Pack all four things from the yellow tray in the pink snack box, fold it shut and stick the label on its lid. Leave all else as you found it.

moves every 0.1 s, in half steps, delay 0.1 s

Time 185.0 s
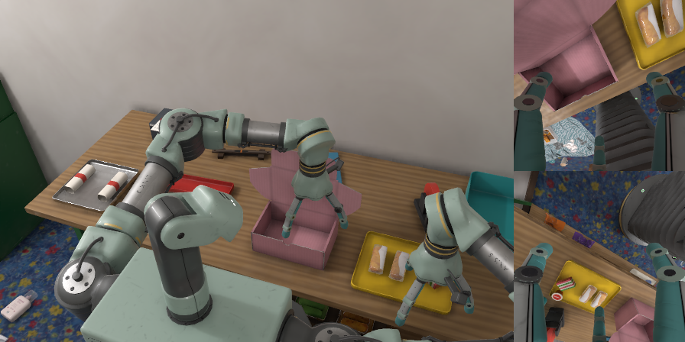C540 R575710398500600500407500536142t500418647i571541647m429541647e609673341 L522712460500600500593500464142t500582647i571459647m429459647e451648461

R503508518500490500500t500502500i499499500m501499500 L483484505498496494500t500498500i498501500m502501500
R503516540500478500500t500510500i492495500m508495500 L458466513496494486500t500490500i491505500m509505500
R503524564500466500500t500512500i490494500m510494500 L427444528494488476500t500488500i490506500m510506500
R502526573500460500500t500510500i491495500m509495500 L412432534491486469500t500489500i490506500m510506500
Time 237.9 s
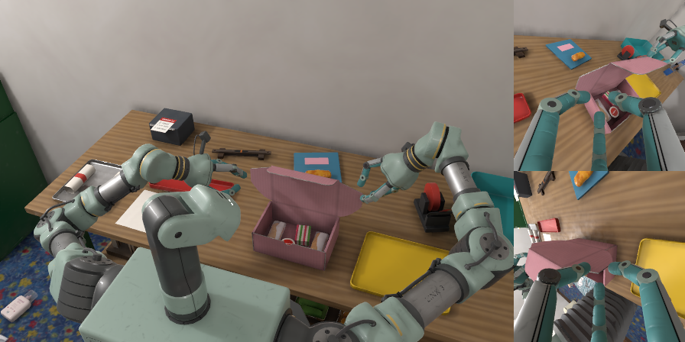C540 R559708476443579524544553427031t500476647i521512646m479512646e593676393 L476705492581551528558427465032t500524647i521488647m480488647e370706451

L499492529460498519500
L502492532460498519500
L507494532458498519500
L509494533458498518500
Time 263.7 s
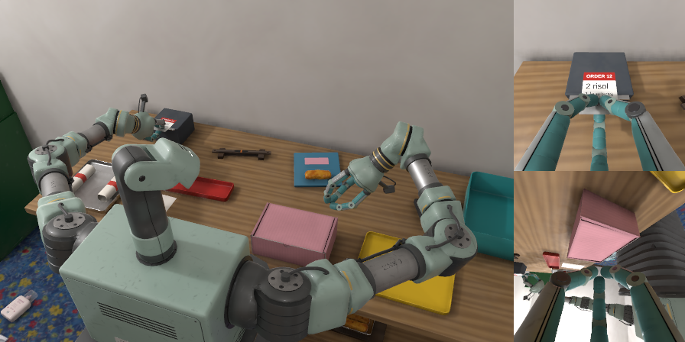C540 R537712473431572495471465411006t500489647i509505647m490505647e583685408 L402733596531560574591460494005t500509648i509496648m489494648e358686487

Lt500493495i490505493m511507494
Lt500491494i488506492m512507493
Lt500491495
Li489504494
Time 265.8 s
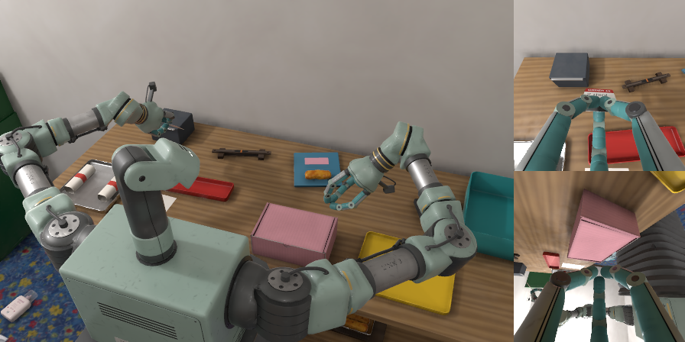C540 R537712474431572494471465411006t500489647i509505647m490505647e583685408 L419708563528567569593463498000t500508646i507498646m493495645e345670480

L597494410493498503500
L597496410494500502500
L597494410494500502500
L596494408494500502500
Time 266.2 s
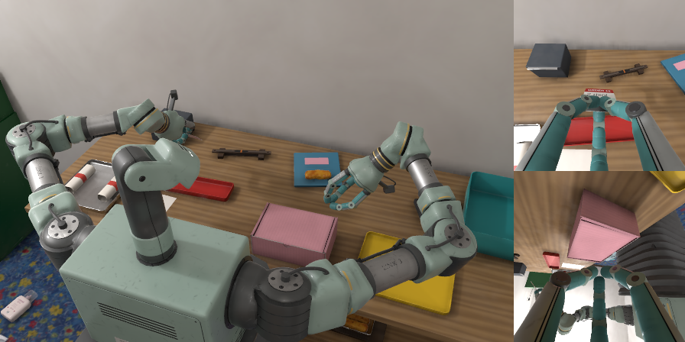C540 R537712473431572494471465411006t500489647i509505647m490505647e583685408 L437707548527570567593464500000t500508646i507498646m493495645e352667485

L596494408493498503500
L597494410492498501500e594468539
L597494410492500501500
L597494410494500502500
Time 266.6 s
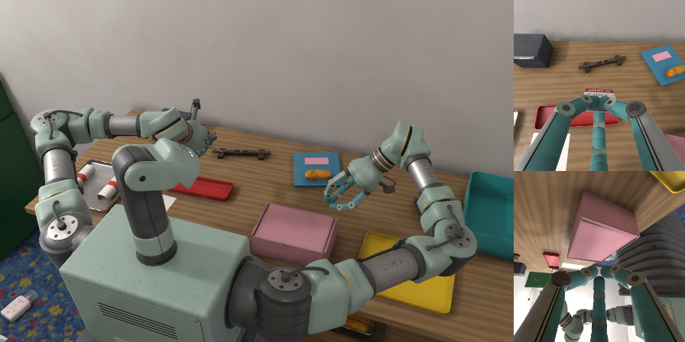C540 R537712473431572494471465411006t500489647i509505647m490505647e583685408 L453707532525573564594465502000t500508646i507498646m493495645e366663492

L596494408494500502500
L596494408494500502500
L595494411493500503500
L595496411493500503500e631460502
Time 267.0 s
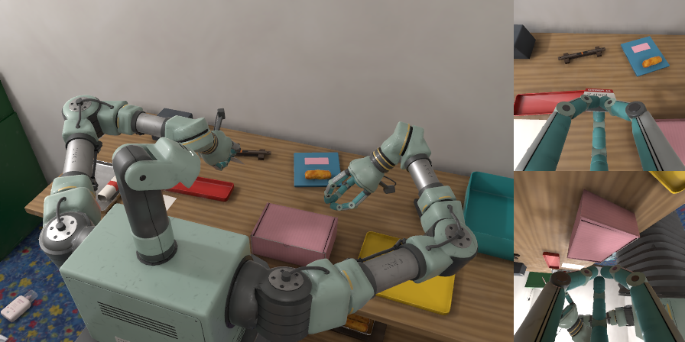C540 R537712473431572494471465411006t500489647i509505647m490505647e583685408 L471706516524575561594467503000t500508646i507498646m493495645e386657497

L595496411493498503500e631456493
L595496411494498502500e633466486
L594500409494500500500e630474479
L594506409494500500500e630478470
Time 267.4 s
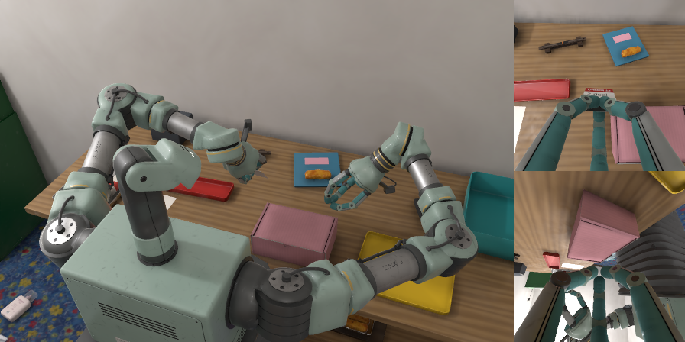C540 R537712473431572494471465411006t500489647i509505647m490505647e583685408 L488706500522578558595469505000t500508646i507498646m493495645e409650496

L591514412494500500500
L590522415494500502500
L584528420494500502500
L569526432494500502500
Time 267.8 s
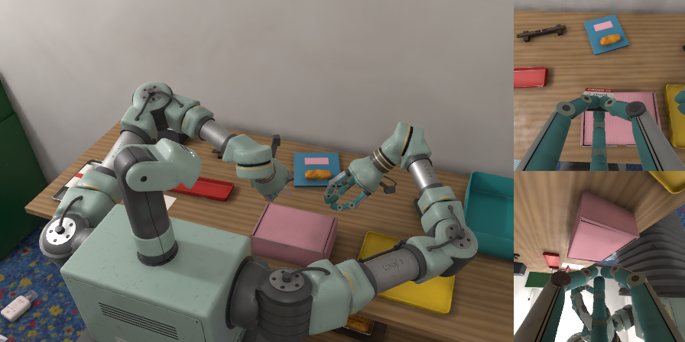C540 R537712473431572494471465411006t500489647i509505647m490505647e583685408 L504709484521580556595470507000t500508646i507498646m493495645e432647490

L550520449
L525510472e534506484
L508504488
hold
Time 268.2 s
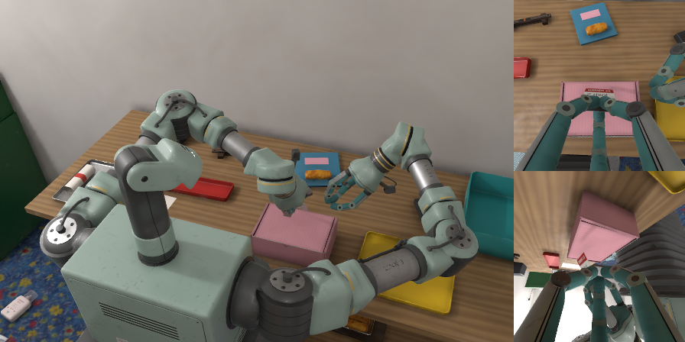C540 R537712473431572495471465411006t500489647i509505647m490505647e583685408 L513713476520582554596472507000t500508646i507498646m493495645e445649484

hold
hold
hold
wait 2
L496496500
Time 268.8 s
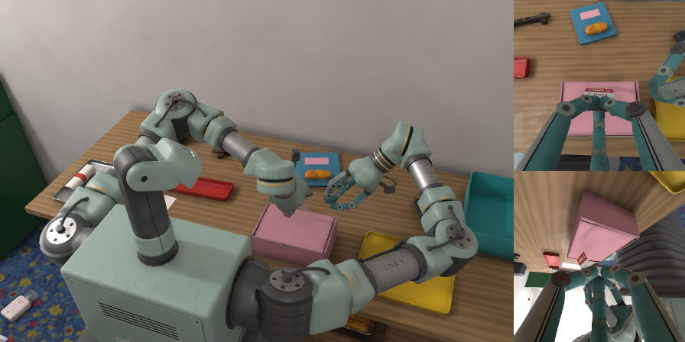C540 R537712473431572495471465411006t500489647i509505647m490505647e583685408 L513713476520582554596471507000t500508646i507498646m493495645e445649484

hold
hold
hold
R477508507 L497518499
R455520517 L498536494497500499500
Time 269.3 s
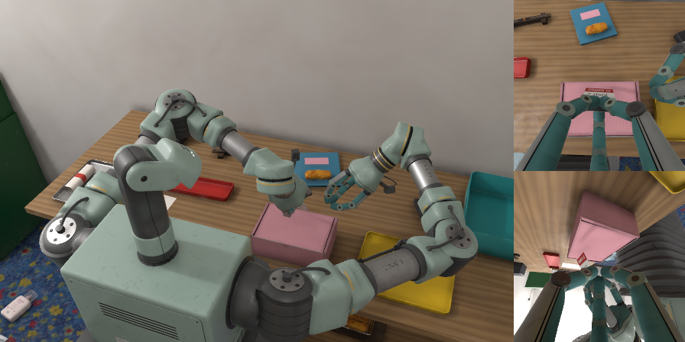C540 R537712473431572495471465411006t500489647i509505647m490505647e583685408 L513713476520582554596471507000t500508646i507498646m493495645e445649484

R425538529500498500500 L495550489499500498500e510528502
R411548537 L491546484e517514493
R412554532 L490540480504500498500
R425554523 L492538480506500498500
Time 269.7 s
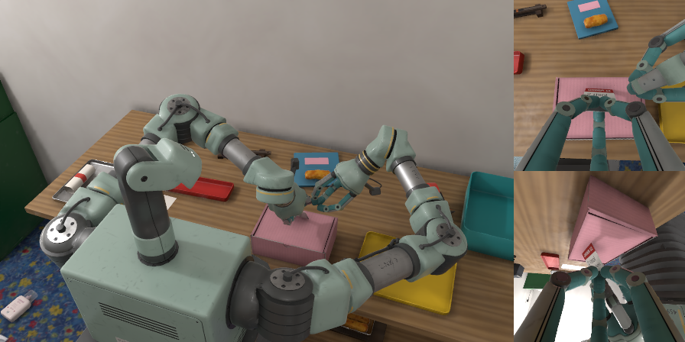C540 R527718478431572494472465411006t500489647i509505647m490505647e579690413 L512721475521582554595471507000t500508646i507498646m493495645e447652484

R447550509 L492538482506500498500e523514488
R464548502 L494536485506500498500e522506486
R480540498 L496524491504500498500e515498489
R490534496 L496510495t500496498i495502497m504503497e507500495
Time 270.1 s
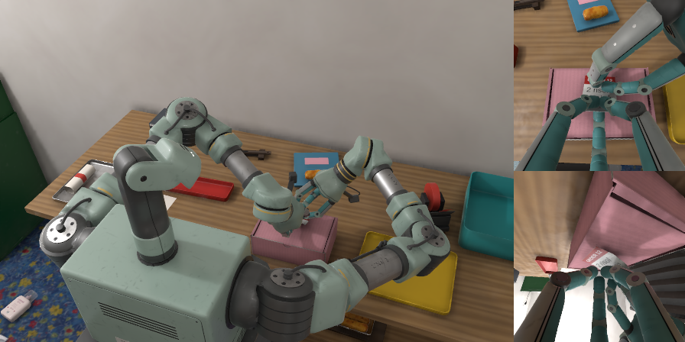C540 R516728481431572494472465411006t500489647i509505647m490505647e575697417 L511728472522580556595470506000t500508646i507498646m493495645e451653482

R495518498 Lt500499499i498501499m501501499e502502499
Lt500501500i501500500m499500500
R497506497 Lt500502500i502499500m498499500
Ri502500501 Lt500503500i503498500m497498500
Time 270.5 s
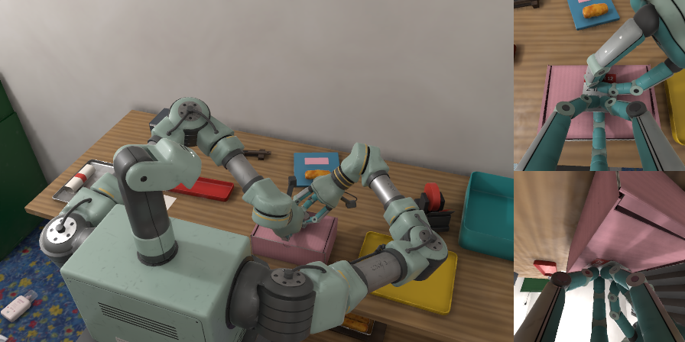C540 R515731481430572494472466410004t500491646i508506646m490505647e574699417 L511729471522579557595469506001t500508646i507497646m492495645e452653481

Rt500497502 Lt500504500i504498500m496497500
Rt500496502i503500501 Lt500512500i511493500m488493500
Li510493501m487493501
Rt500495503i504500501 Lt500509500m487493500
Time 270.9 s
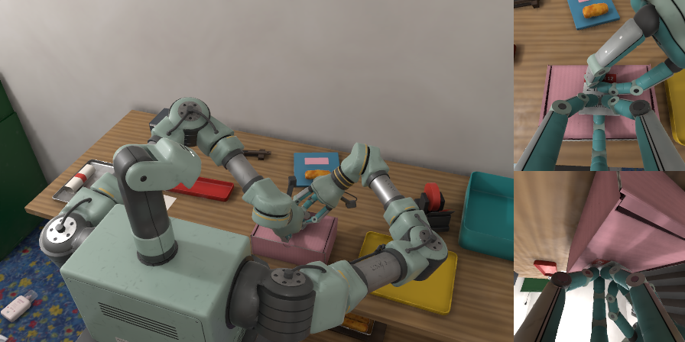C540 R515732481430572494472466410003t500491645i508506646m490505647e574700417 L511729471522579557595469506013t500514646i512495646m487492646e452653481

Rt500494503 Lm490495500
Rt500493503i504499501 L494496492
Rt500492503i504499501 L489492474i501499500
Rt500491504i505499502 L479488459m496498501
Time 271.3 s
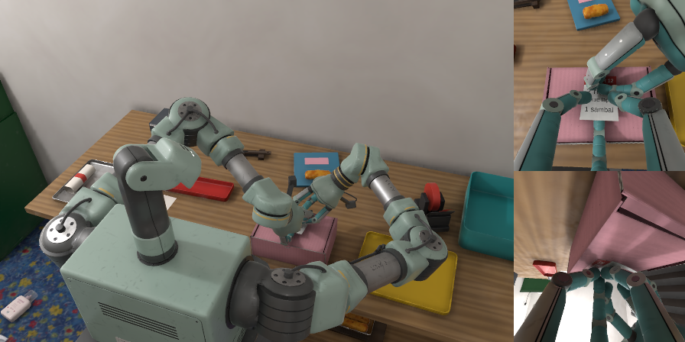C540 R515732481430572494472465410003t500492645i508506646m490505647e574700417 L511729472522579557595469506032t500523646i519489647m477487646e452653481

L460476460491500504500
L439466478480500508500m499499501
Rt500491504 L422454504466500512500m505503500
R498502501 L412452523460500514500m506503500
